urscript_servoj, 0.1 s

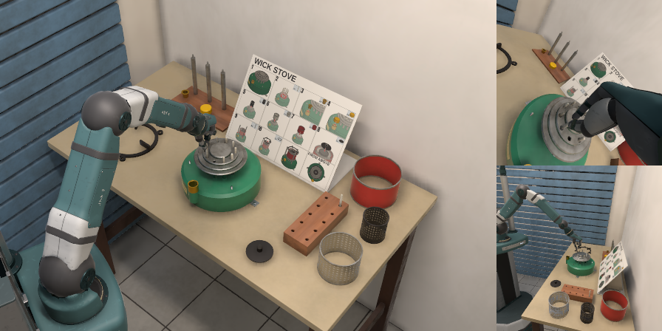R joints -33 33 101 6 0, 572 354 197, 5 3 -100, 83 55 6, 0, tips 15 36 124, 16 54 126, 7 45 63. Torso joints 667. Base. Camera -6 -870 1427, 36 61 -70, 86 -51 0
servoj([-0.5810, 0.5699, 1.7670, 0.0963, -0.0002])
rq_move(255)
set_thumb([0.015, 0.036, 0.124])
set_index([0.016, 0.054, 0.126])
set_middle([0.007, 0.045, 0.063])
set_torso([0.667])
set_base([0.000, 0.000, 0.0000])

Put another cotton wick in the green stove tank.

servoj([-0.5824, 0.6127, 1.7747, 0.0443, 0.0009])
rq_move(254)
set_thumb([0.016, 0.043, 0.122])
set_index([0.017, 0.047, 0.123])
